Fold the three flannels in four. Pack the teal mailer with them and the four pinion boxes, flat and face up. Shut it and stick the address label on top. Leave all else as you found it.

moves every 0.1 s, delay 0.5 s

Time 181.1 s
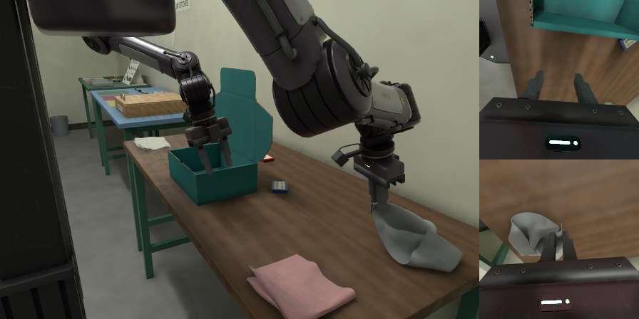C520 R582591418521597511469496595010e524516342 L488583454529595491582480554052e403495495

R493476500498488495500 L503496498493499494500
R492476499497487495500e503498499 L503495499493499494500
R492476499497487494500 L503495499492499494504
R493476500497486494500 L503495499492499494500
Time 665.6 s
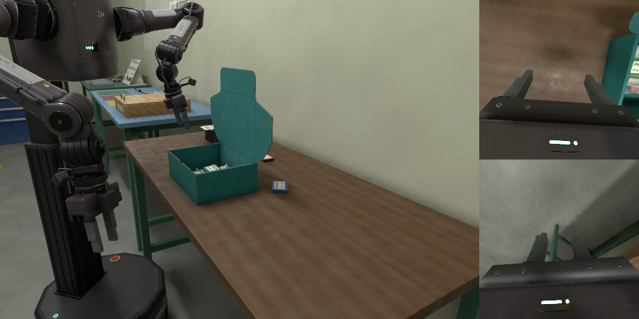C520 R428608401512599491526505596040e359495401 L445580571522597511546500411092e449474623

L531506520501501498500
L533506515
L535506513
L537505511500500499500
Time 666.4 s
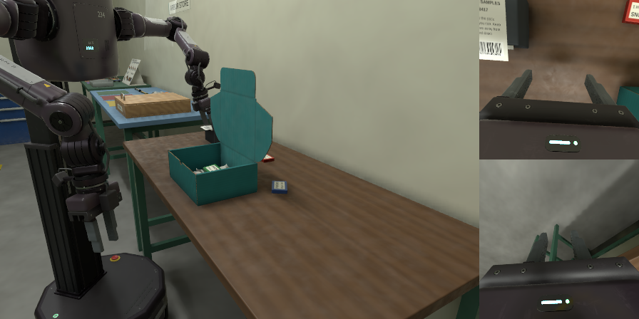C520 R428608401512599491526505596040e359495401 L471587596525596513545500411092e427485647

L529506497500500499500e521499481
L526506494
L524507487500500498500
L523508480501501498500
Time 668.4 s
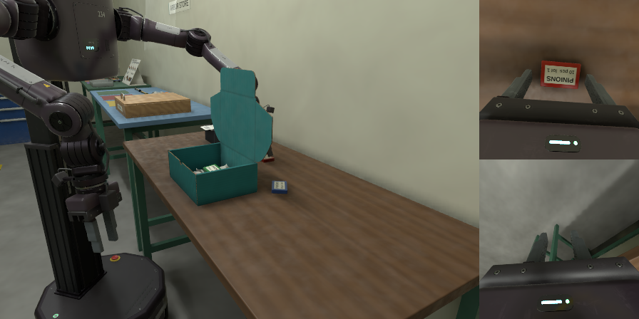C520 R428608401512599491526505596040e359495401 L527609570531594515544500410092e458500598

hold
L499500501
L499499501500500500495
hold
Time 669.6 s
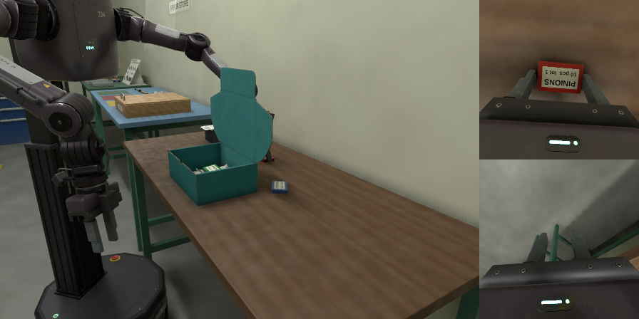C520 R428608401512599491526505596040e359495401 L527614570531594515544500410079e457504596

L498491502
L496482503e502488507
L494477504e502483510
L493476506
L490478512
L485483519
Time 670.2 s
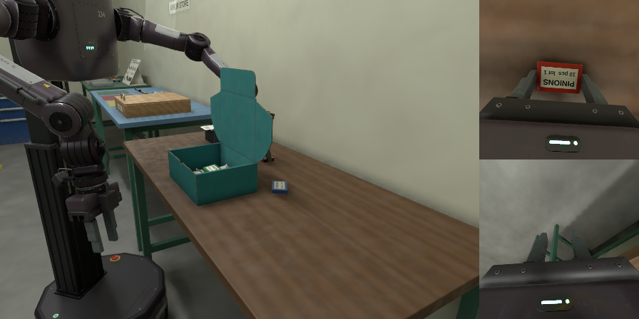C520 R428608401512599491526505596040e359495401 L527614570531594515544500410075e457504596

L479485527499500501500
L474486533
L471487536499500502500
L469488536
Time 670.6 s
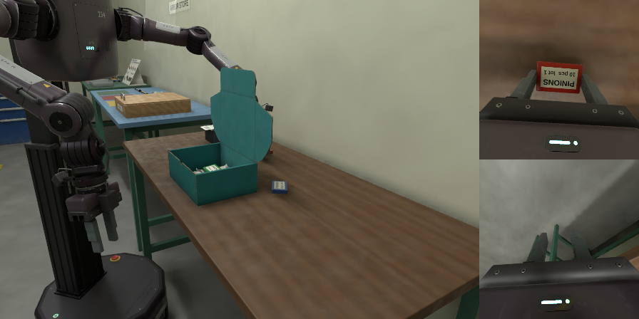C520 R428608401512599491526505596040e359495401 L525605571531594515544500410075e457497602

L470489531
L473489525500500501500e481490526
L474490517500500502500
L473490510
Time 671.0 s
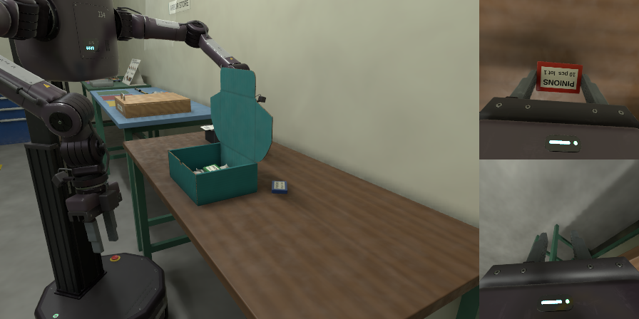C520 R428608401512599491526505596040e359495401 L517599582530594514544500410075e453491617

L469491505500499501500
L465491502499499501500
L462491500
L460492497
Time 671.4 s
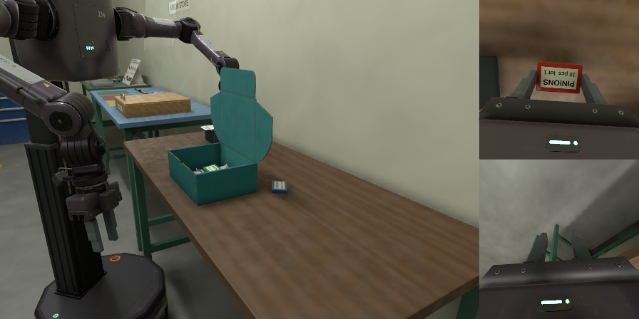C520 R428608402512599491526505596040e359495401 L504594596529595514544500410075e442486633

L460493494500499501500
L461493491
L463493488499500502500
L464493486
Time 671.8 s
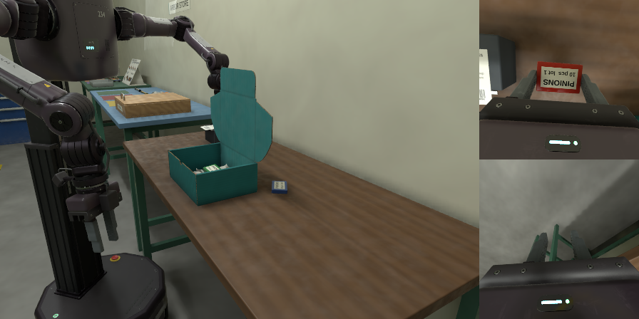C520 R428608401512599491526505596040e359495401 L491590599527595513544500410075e434485642

L466492482500499501500e509498495
L468491478500499501500e518496489
L469491472499499502500e526495483
L470491467
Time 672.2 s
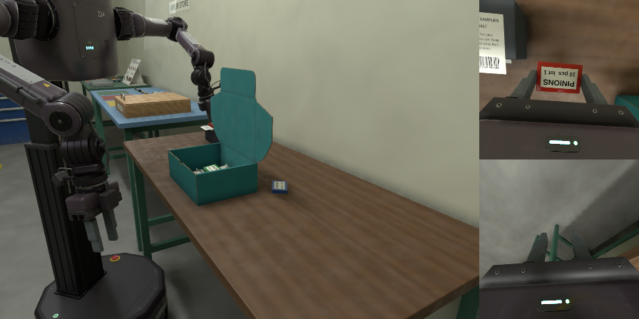C520 R428608402512599491526505596040e359495401 L474586596526596513545500411075e427485647

L472491465
L477492464499500501500e542493457
L483494466499499502500e538488452
L490496469e531486452
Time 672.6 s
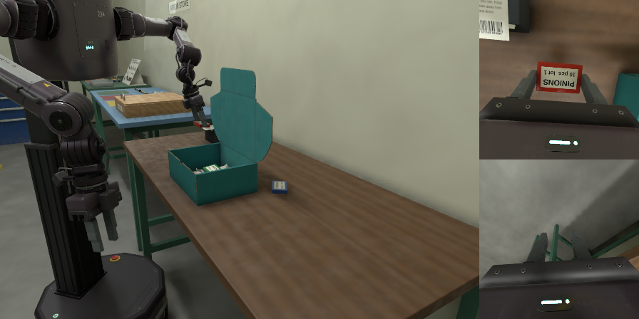C520 R428608402512599491526505596040e359495401 L458583588524596512546500411075e429485646

L498498471e523486457
L503499471e518485458
L507499469e514486458
L511499467e511492462
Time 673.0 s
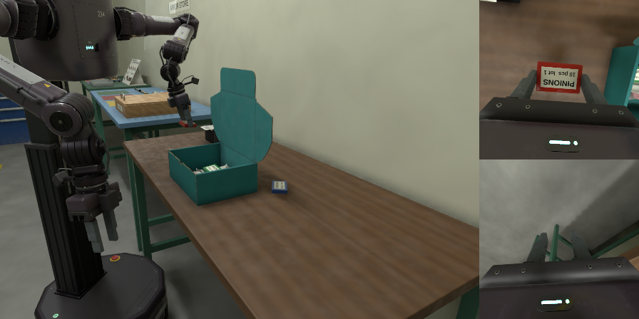C520 R428608401512599491526505596040e359495401 L447579573523597511546500411075e444483631

L513499465e508495464
L514500464e505490460
L515500464e503492463
L517498465
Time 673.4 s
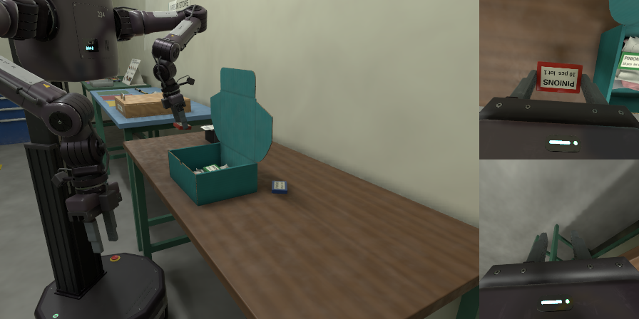C520 R428608401512599491526505596040e359495401 L445578559521597512547500412075e455476610

L518500466
L520503466
L523506465500500499500
L524508464
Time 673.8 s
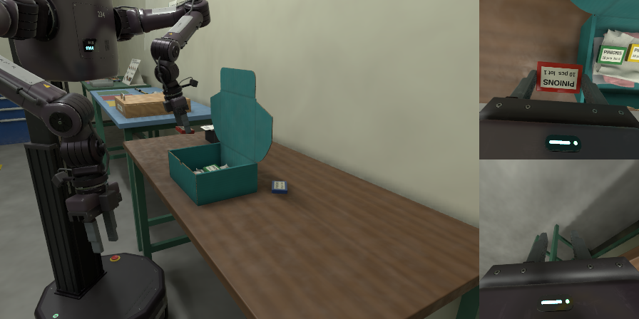C520 R428608401512599491526505596040e359495401 L451579543521597512547500412075e459472592

L524509465500501498500
L523511468
L520512473500500498500
L518512478501500498500
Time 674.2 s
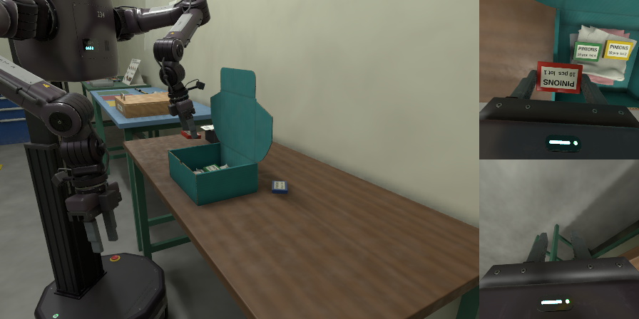C520 R428608401512599491526505596040e359495401 L459579527521597512547500412075e460473579

L516514483
L514516486500500498500
L513519489
L512519491500500498500
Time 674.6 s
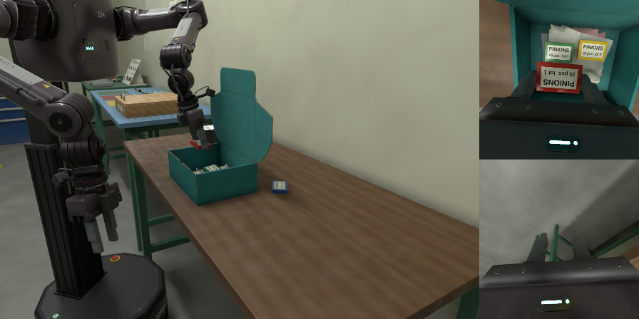C520 R428608401512599491526505596040e359495401 L470584511523597512547500412075e458478565

L510519494e493523487
L506517496e494524491
L501516498e494520493
L498513498500500499500e494518495
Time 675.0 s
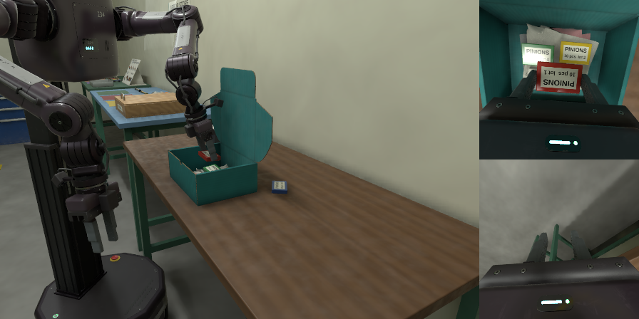C520 R428608401512599491526505596040e359495401 L477591502525596514547501412075e455484555

L496511498
L495508498
L494506498
L493505499
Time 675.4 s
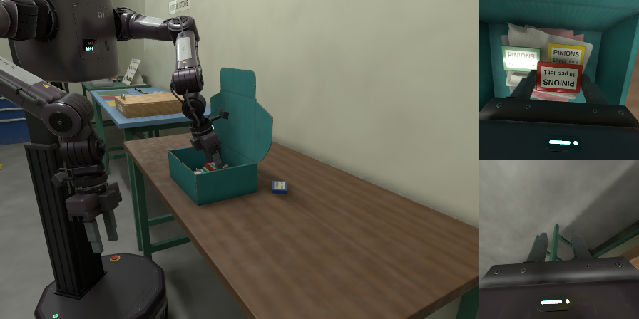C520 R428608401512599491526505596040e359495401 L482600498526596514547501412075e452493550

L493503499
L493502498
hold
hold
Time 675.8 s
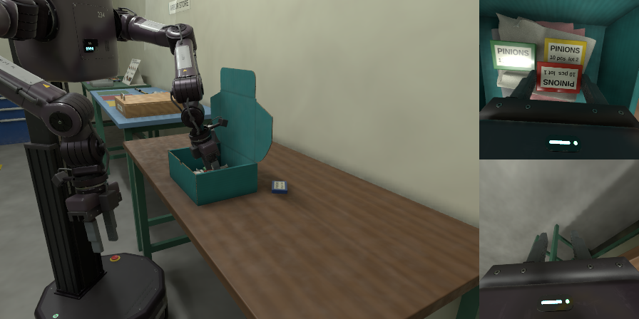C520 R428608401512599491526505596040e359495401 L481605496527595514547500412075e450499548

hold
hold
hold
L499499502
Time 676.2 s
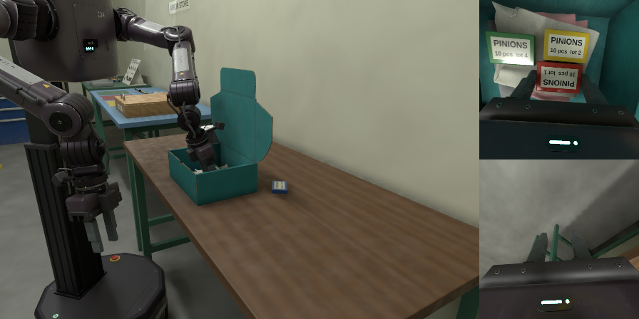C520 R428608401512599491526505596040e359495401 L478607495527595514547500412075e449501547

hold
L499499502
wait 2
L496500500
L494501499
L494501499
L495500499
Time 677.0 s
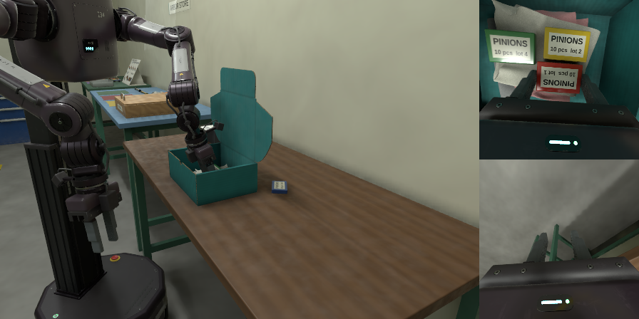C520 R428608401512599491526505596040e359495401 L478607495527595514547500412075e449501547

hold
hold
L499495503
L499489505
L499485507
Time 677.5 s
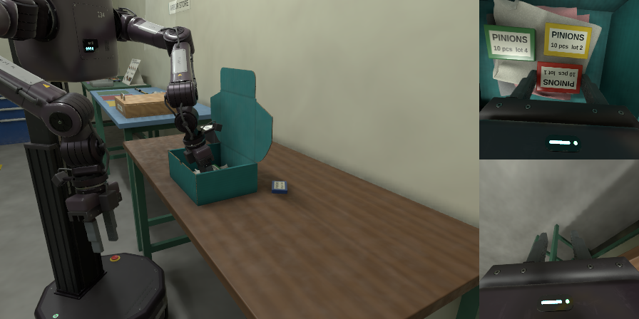C520 R428608401512599491526505596040e359495401 L476608495527595514547500412075e448501546

L499484508
L499486508
L499490510
L499494513
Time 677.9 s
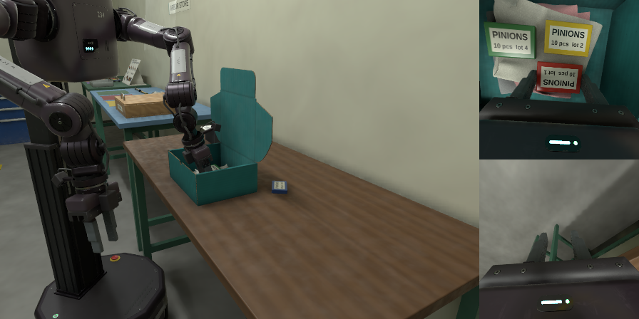C520 R428608401512599491526505596040e359495401 L476607494527595514547500412075e448501546

L499498518
L500500522501500499500
L501499525501500498500
L501499527501500498500
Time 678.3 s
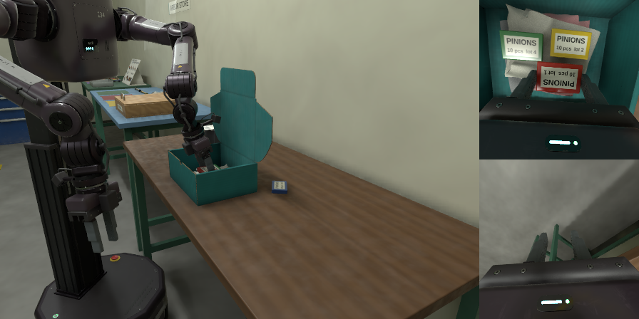C520 R428608401512599491526505596040e359495401 L476601497527595514547500412075e451497550

L501500527501500498500
L501500522501500498500
L501499517
L500499510501500499500
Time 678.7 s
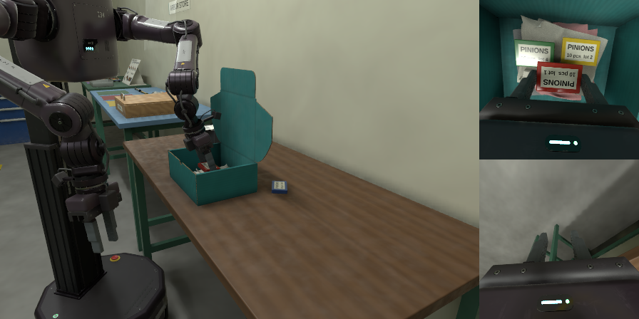C520 R428608401512599491526505596040e359495401 L476600504527595515547500412075e455495556

hold
hold
hold
L499503502
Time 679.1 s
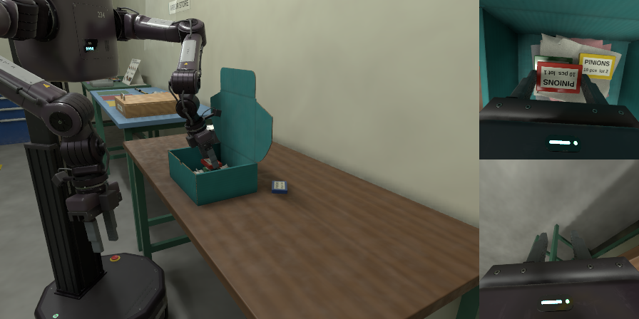C520 R428608401512599491526505596040e359495401 L477600515530594516547500412075e458493565

L500507504499500501500
L500508504
L501508504
L500507502
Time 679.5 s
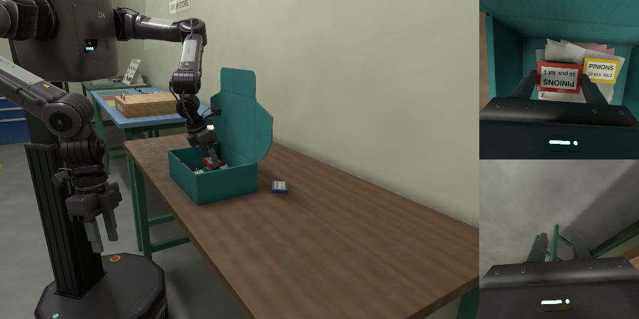C520 R428608401512599491526505596040e359495401 L477600517531594517547500412075e458493566

L499505501
L499503501
L499503501
L499503501
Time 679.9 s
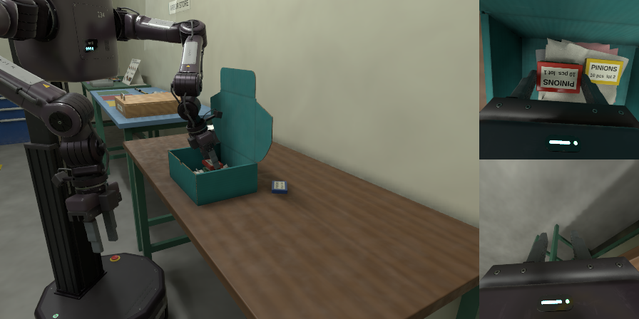C520 R428608401512599491526505596040e359495401 L477603518530594516547500412075e458495567

L500502501
hold
L499500502500500500510
hold
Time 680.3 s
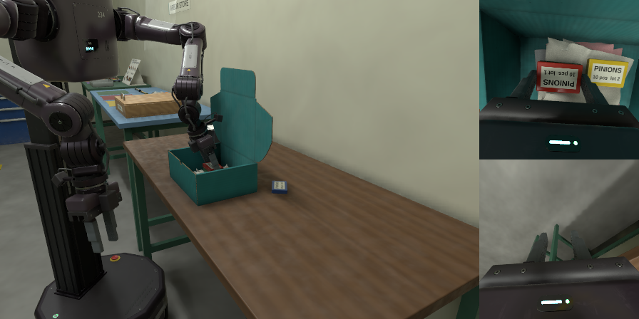C520 R428608401512599491526505596040e359495401 L478606518530594516547500412075e458496566

hold
hold
hold
hold
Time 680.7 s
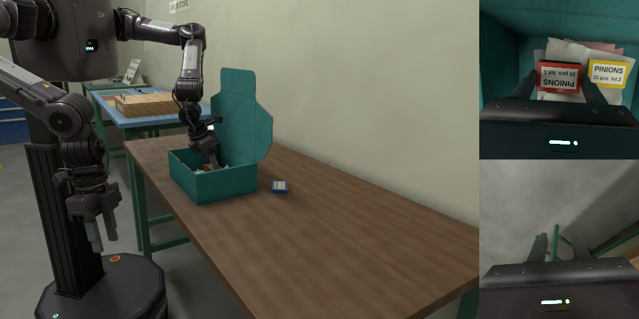C520 R428608401512599491526505596040e359495401 L478607518530594516547500412075e457497566

hold
hold
L499495500
L498491500
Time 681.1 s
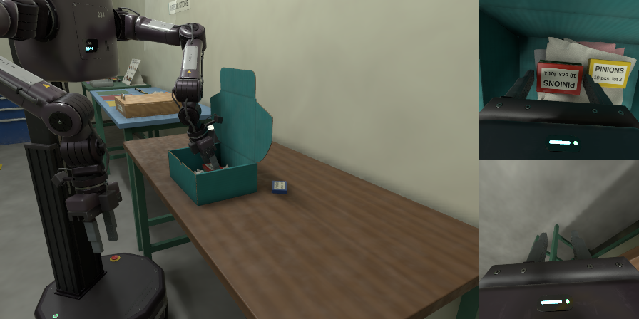C520 R428608401512599491526505596040e359495401 L478607518530594516547500412085e457497566

L496488500
L495485500
L495483499
L494482499
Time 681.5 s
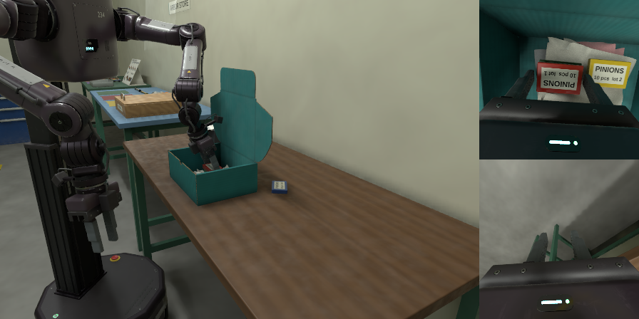C520 R428608401512599491526505596040e359495401 L478607518530594516547501412085e457497566

L491479499499500501500
L489475500499500502500e502484504
Re504500500 L486472501499500502500e501475502
L484471502498500503500e501473503
